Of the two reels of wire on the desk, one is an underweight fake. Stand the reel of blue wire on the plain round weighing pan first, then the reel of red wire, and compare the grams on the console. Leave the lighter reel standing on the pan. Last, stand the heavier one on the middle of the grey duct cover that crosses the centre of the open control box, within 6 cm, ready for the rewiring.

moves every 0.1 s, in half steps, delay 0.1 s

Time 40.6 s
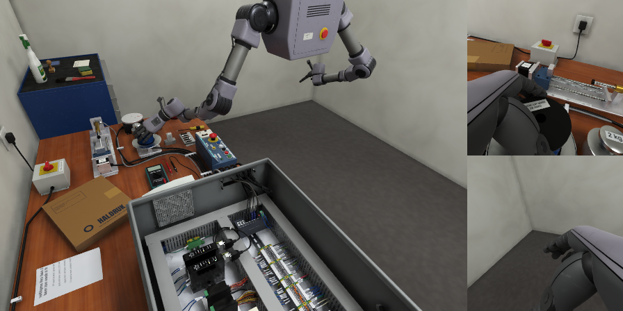C536 R628664703454570554577500564096t515488623i526605624m505606625r484606622l460602603e669608593 L383677550442573536553500585096t515508624i526398625m505396625r484396622l461400604e485618508

Lt500494500m500506500r500505500
Lt500495500m500506500r500505500
Lt499494500m500506500r500505500
Lt499497500i500501500m500501500r500505500l499496498
Lt500483501i499508502m500504501l499497499
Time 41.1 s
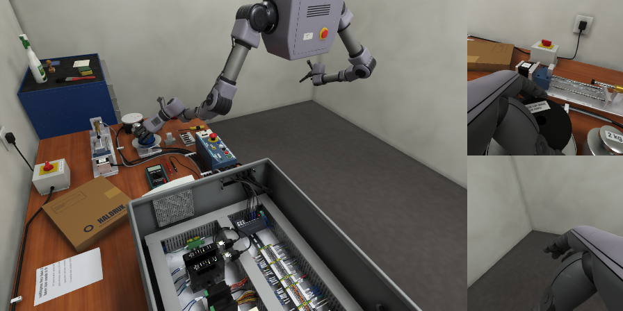C536 R628664703454570554577500564096t515488623i526605624m505606625r484606622l460602603e669608593 L383677551442573536553500585083t515499624i525399625m505403625r485403622l461401605e485618508

Lt502466497i499517502m500509500r500505501l499499499
Lt503453492i498524503m500514500r500507501l500502501
Lt503456491i498523502l500503502
Li498525501m500517499l500503502
Lt504462492i498526501m500518499r501509501
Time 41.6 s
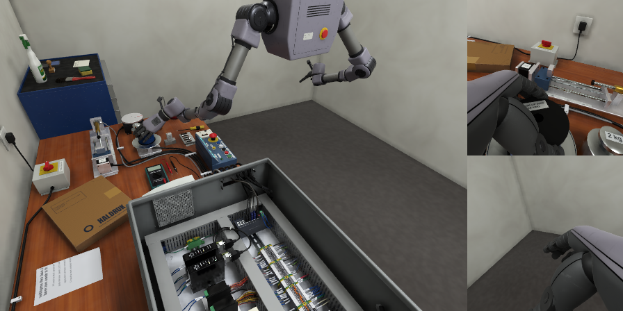C536 R628664703454570554577500564096t515488623i526605624m505606625r484606622l460602603e669608593 L383677550442573536553501585073t515490624i525401626m505402625r485403622l461402605e485618508

Li498526501l500502501
Ll500503501
hold
hold
L500486500
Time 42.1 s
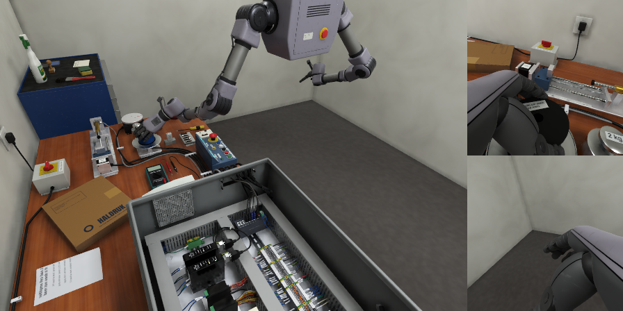C536 R628664703454570554577500564096t515488623i526605624m505606625r484606622l460602603e669608593 L383677550442573536553501585073t515490624i525402626m505402625r485403622l462408608e485618508

L500466500
L498436502
L495410503
L492398509
L490394512
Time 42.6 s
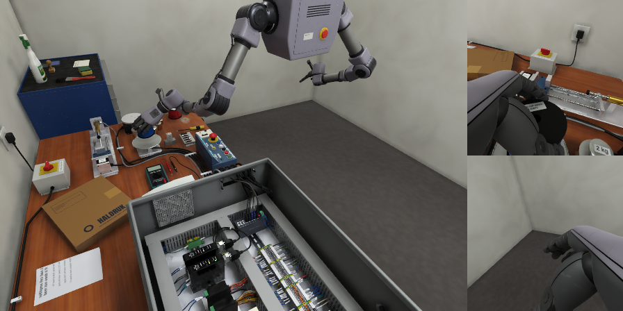C536 R628664703454570554577500564096t515488623i526605624m505606625r484606622l460602603e669608593 L383663551442573536553500585070t515489624i525404626m505403626r485403622l462408608e483614501

L489392516
L487392518
L486392520i499522501l500501501
L484392520
L486398520
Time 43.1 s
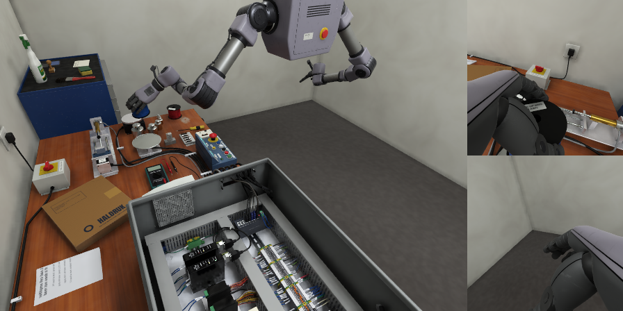C536 R628664703454570554577500564096t515488623i526605624m505606625r484606622l460602603e669608593 L381636555442573536553500585070t515489624i525404626m505403626r485403622l462408608e471602494

L487406518i499522501l500503501
L491426515i499522501l500499500
L494450509
L497474506
hold
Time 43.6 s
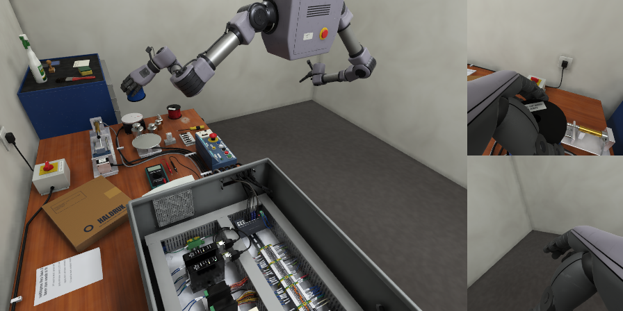C536 R628664703454570554577500564096t515488623i526605624m505606625r484606622l460602603e669608593 L378618559442573536553500585070t515489624i525404626m505403626r485403622l463409608e459589492

hold
hold
hold
hold
hold
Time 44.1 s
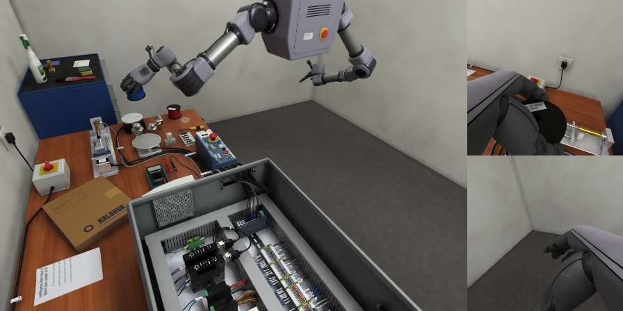C536 R628664703454570554577500564096t515488623i526605624m505606625r484606622l460602603e669608593 L378618559442573536553500585069t515488624i525405626m505403626r485404622l463409608e459589492

B500500501
B501500506
Li499520501 B501500514
B502500522
B502499530
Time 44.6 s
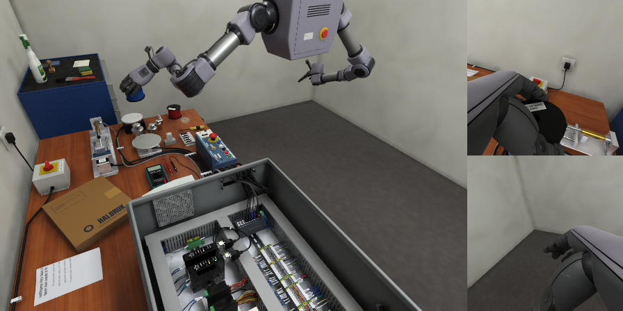C536 R624664705453570553575500566096t515488623i526605624m505606625r484606622l460602603e668608595 L378618554441573535551500586069t516488624i525405626m505403626r485404622l463409608e460589490

B503499538
B504499545
B505499552
B505498559
B505498565
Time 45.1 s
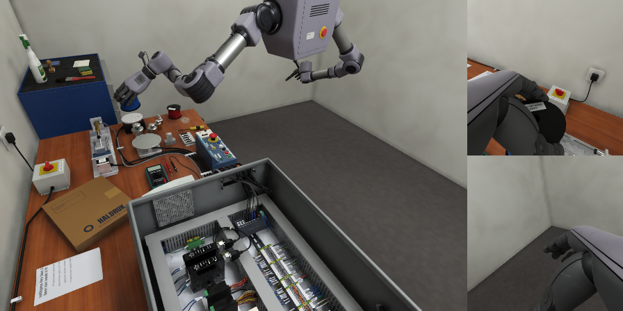C536 R600664713445570545564500577096t515488623i526605624m505606625r484606622l460602603e661608610 L380618526436573525537500593069t516488624i525405626m505403626r485403622l463409608e470588477

B505499568
B506499574
B507498578
B507498581
B507498585
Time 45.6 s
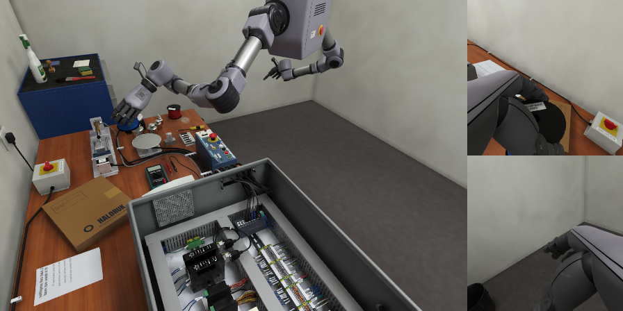C536 R557664718435570530542500591096t515488623i526605624m505606625r484606622l460602603e643608634 L393618481432573508512500599069t516488624i525405626m505403626r485403622l463409608e492588457

Li499520501r500509501 B507498586
Li499520501r500509501 B508498589
Li499520501r500509501 B508498589
Li500520501r500509501 B507498587
Li500520501r500509500 B507498586
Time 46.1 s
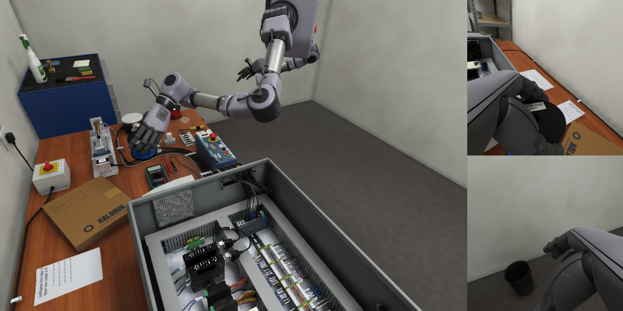C536 R506664710429570508512500599096t515488623i526605624m505606625r484606622l460602603e614608656 L423618433433573487481500598069t516488624i525405626m505403626r485403622l463409608e525588441

Li500520501r500509500 B507498584
Li500520501r500509501 B507498583
Li500520501r500510501 B507499580
Li500520501r500510501 B507499576
Li500520501r500509501 B506499570
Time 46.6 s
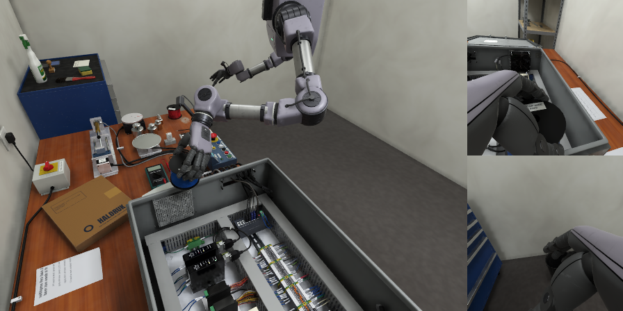C536 R462664687430571487482500598096t515488623i526605624m505606625r484606622l460602603e581608668 L465618399440573468453500588069t516488624i525405626m505403626r485404622l463409608e560588436

Li500519501r500509501 B505498565
Li500519501r500509501 B505498560
Li500519501r500509501 B504499554
Li500519501r500509501 B504499547
Li500519501r500509501 B503499540
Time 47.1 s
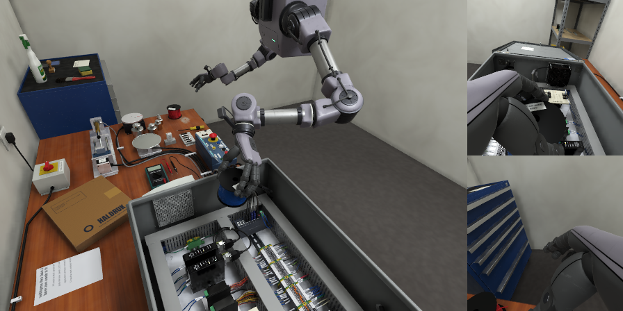C536 R435664663435570472461500592096t515488623i526605624m505606625r484606622l460602603e554608670 L500618382448573455434500576069t516488624i525405626m505403626r485403622l463409608e586588439

Li500519501r500509501 B503499532
Li500519501r500509501 B502499524
Li500519501r500509501 B502500517
Li500519501r500509501 B501500509
L500498500500500498500i500519501r500509501
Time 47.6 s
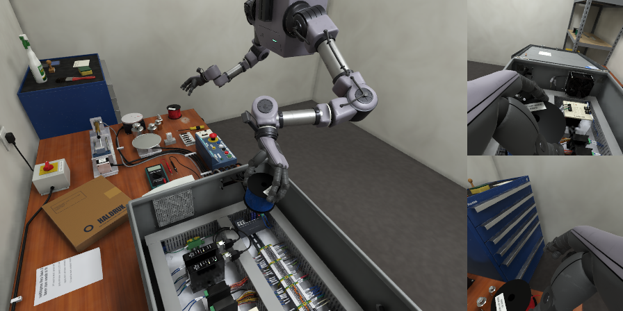C536 R425664650438571466452500588096t515488623i526605624m505606625r484606622l460602603e541608669 L517618377453573450428500569069t516488624i525405626m505403626r485403622l463409608e599588443

Li500519501r500509501
Li500519501r500509501
Li500519501m499517498r500509500
Lt502465493i500519501m499517498r500509500
Li500519501m499517498r500509501
